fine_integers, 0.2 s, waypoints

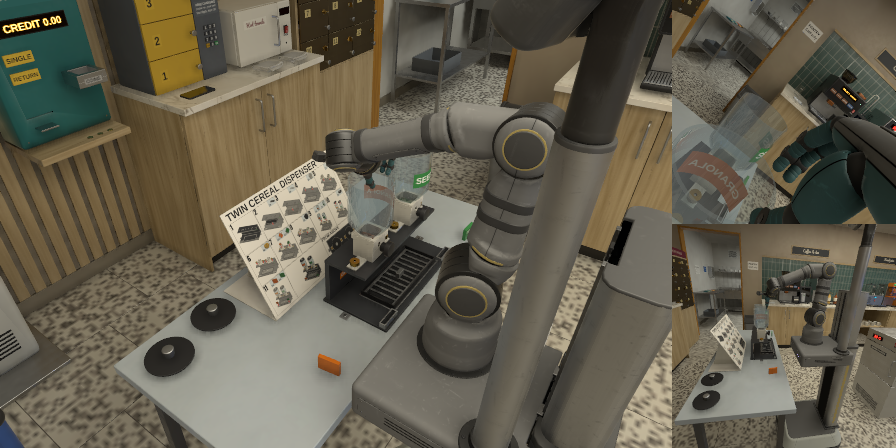R 344 -168 382, 10 -35 -93, -5 -93 35, 34, tips 13 16 104, 18 63 105, 4 63 105. Base. Camera -110 613 887, 48 -66 -57, -81 -58 -1
34391,-16785,38192,27761,-479,1486,3421,1256,1584,10444,1757,6264,10512,356,6265,10511,0,0,0

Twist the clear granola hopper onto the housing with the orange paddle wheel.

34674,-16815,38064,27763,-472,1450,3402,1289,1599,10433,1789,6223,10551,354,6257,10515,-1597,101,0
